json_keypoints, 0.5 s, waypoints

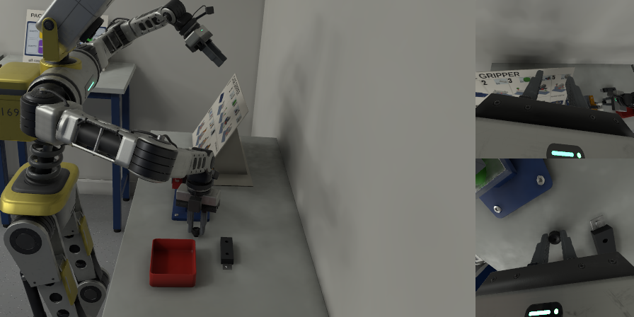R 411 -118 23, 0 0 -100, 97 -25 0, 23. L 462 297 390, 75 -18 -64, -24 -97 0, 45. Base. Camera 391 -1369 821, 8 90 -42, 100 -5 8
{"right": {"points": [411.3, -118.4, 143.4, 390.5, -113.1, 23.4, 431.8, -123.7, 23.3]}, "left": {"points": [372.0, 319.0, 466.5, 453.7, 265.1, 389.7, 469.5, 328.6, 389.8]}, "base": [0.0, 0.0, 0.000]}

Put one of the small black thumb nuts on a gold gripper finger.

{"right": {"points": [415.8, -95.5, 222.4, 405.6, -97.1, 102.4, 425.7, -93.5, 102.4]}, "left": {"points": [372.2, 318.9, 466.6, 453.8, 265.0, 389.8, 469.7, 328.4, 390.0]}}
